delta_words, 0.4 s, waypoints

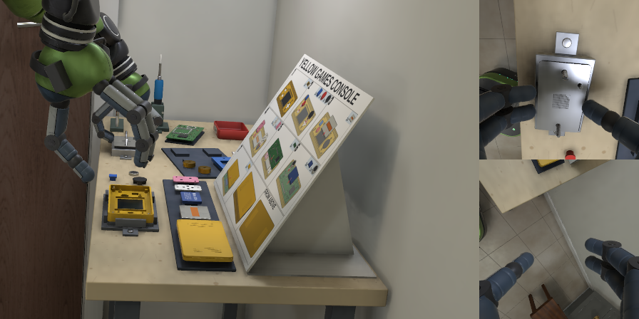R -126 254 890, 45 89 1, 87 -44 -22, 59, tips 0 -38 145, 12 38 147, -12 38 147. L -208 424 1635, -1 100 0, 99 1 14, 46, tips 0 32 128, 12 -31 130, -12 -31 130. Base. Camera 443, 2 26 97, 100 -9 0

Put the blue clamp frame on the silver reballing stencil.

R right 0 open 1t500500500i500501500m500501500 L right 26 up 31 near 10 ccw 1 open 1t500500500i500500500 B500500500
